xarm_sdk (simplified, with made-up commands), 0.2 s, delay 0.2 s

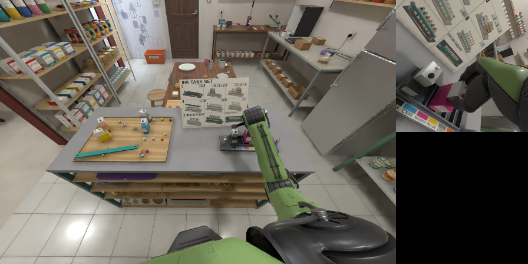R 543 -393 119, -8 -37 -93, 96 -27 2, 35, tips 16 22 124, 23 73 125, 6 73 125, -10 44 56. Base. Camera 127 -17 643, 65 -14 -75, -21 -98 0
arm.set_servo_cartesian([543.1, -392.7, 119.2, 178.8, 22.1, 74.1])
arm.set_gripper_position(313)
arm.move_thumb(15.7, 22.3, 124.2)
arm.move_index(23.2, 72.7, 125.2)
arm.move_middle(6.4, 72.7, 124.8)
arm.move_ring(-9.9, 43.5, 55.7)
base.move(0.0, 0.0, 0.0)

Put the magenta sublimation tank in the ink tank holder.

arm.set_servo_cartesian([543.6, -391.1, 118.3, 179.0, 22.3, 75.0])
arm.set_gripper_position(183)
arm.move_thumb(17.0, 46.8, 117.2)
arm.move_index(22.4, 60.2, 122.3)
arm.move_middle(5.8, 61.5, 121.5)
arm.move_ring(-9.9, 43.1, 55.7)
